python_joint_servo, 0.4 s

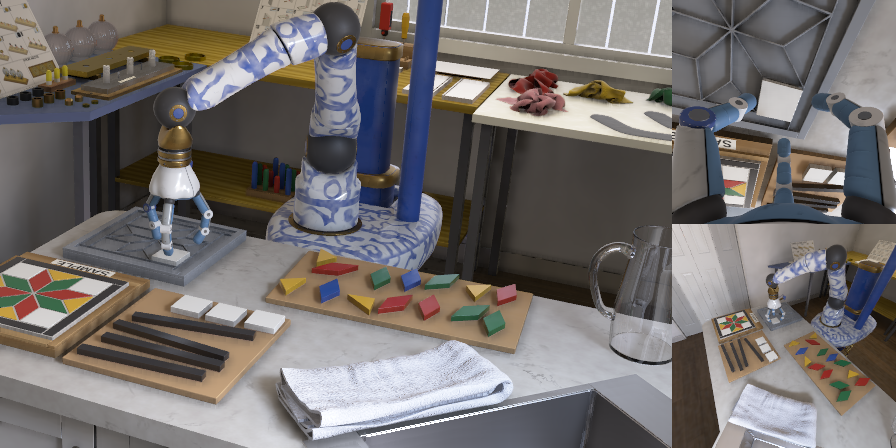R joints -26 30 -63 111 32 60 -126, 434 -164 61, -1 1 -100, 27 96 1, 71, tips 0 -44 147, 38 22 147, -37 22 147. Torso joints 524. Base. Camera 1986 664 789, -88 -29 -36, -34 94 7
arm.servo_j([-0.456, 0.531, -1.108, 1.929, 0.552, 1.044, -2.199])
arm.gripper.move(0.071)
arm.move_thumb(0.000, -0.044, 0.147)
arm.move_index(0.038, 0.022, 0.147)
arm.move_middle(-0.037, 0.022, 0.147)
torso.move(0.524)
base.move(0.000, 0.000, 0.000)

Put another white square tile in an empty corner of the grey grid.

arm.servo_j([-0.530, 0.620, -1.091, 1.713, 0.590, 1.194, -2.030])
arm.gripper.move(0.073)
arm.move_thumb(0.000, -0.045, 0.147)
arm.move_index(0.039, 0.022, 0.147)
arm.move_middle(-0.038, 0.022, 0.147)
torso.move(0.523)
